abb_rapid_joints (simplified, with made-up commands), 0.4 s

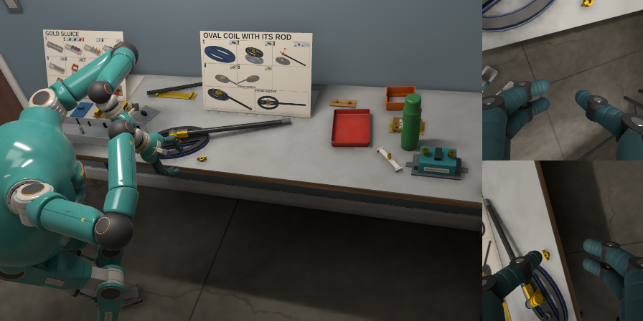R joints 111 74 -51 129 82 -86 -140, 499 -119 170, 49 21 -85, -60 -63 -50, 45, tips 0 -32 145, 12 31 147, -12 31 146. L joints 124 51 -58 131 -88 94 61, 390 8 149, 28 -19 -94, 64 -70 33, 27, tips 0 23 144, 12 -22 146, -12 -22 146. Torso joints 331. Base. Camera 635 -1314 1234, 4 72 -69, 97 -20 -16
T_ROB_R: MoveAbsJ [111.4,73.8,-50.8,129.5,81.8,-86.5,-140.4], v10, fine, tool0;
T_ROB_R: g_MoveTo 45.2;
T_ROB_R: Set_thumb [0.0,-31.6,145.1];
T_ROB_R: Set_index [11.5,30.7,146.7];
T_ROB_R: Set_middle [-11.5,30.6,146.4];
T_ROB_L: MoveAbsJ [123.7,51.5,-58.1,130.7,-88.3,93.5,61.0], v10, fine, tool0;
T_ROB_L: g_MoveTo 27.5;
T_ROB_L: Set_thumb [0.0,22.5,144.3];
T_ROB_L: Set_index [11.5,-22.0,146.0];
T_ROB_L: Set_middle [-11.5,-22.1,145.7];
Set_torso [330.7];
Set_base [0.0,0.0,0.0];

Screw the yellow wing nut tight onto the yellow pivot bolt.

T_ROB_R: MoveAbsJ [106.0,78.3,-48.7,130.6,76.4,-75.1,-157.9], v60, fine, tool0;
T_ROB_R: Set_thumb [0.0,-31.8,145.1];
T_ROB_R: Set_index [11.5,31.2,146.0];
T_ROB_R: Set_middle [-11.5,30.8,146.4];
T_ROB_L: MoveAbsJ [122.2,51.6,-59.8,127.8,-91.1,93.8,74.2], v80, fine, tool0;
T_ROB_L: g_MoveTo 32.0;
T_ROB_L: Set_thumb [0.0,25.2,144.9];
T_ROB_L: Set_index [11.5,-24.4,146.4];
T_ROB_L: Set_middle [-11.5,-24.3,146.1];
Set_base [0.0,-0.1,0.0];
